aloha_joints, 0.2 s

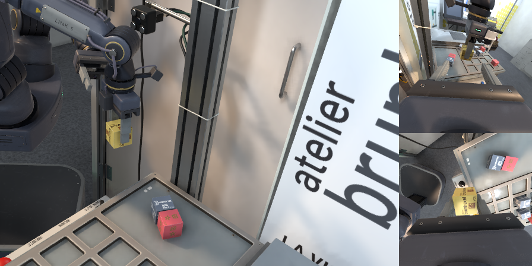R joints 26 9 3 91 -20 72 -46, 396 -434 202, 1 0 -100, 46 -89 1, 47. L joints -57 41 -4 111 -24 -32 18, 352 -291 246, 33 -92 -23, -91 -37 17, 78. Torso joints 374. Camera 422 -1277 792, 16 81 -56, 99 -11 13
[-0.998, 0.716, -0.071, 1.933, -0.425, -0.555, 0.322, 0.71, 0.460, 0.164, 0.060, 1.585, -0.349, 1.257, -0.797, 0.43, 0.374]

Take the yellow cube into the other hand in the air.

[-1.032, 0.799, -0.116, 1.914, -0.379, -0.747, 0.205, 0.71, 0.405, 0.116, 0.080, 1.580, -0.348, 1.346, -0.666, 0.40, 0.374]
